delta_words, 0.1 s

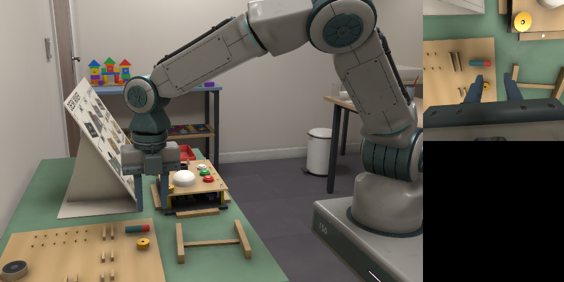R -120 347 722, -1 100 0, 96 1 27, 37. Base. Camera 423, 0 29 96, 100 0 0

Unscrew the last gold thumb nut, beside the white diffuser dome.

R right 8 up 14 away 33 cw 30 B500500500
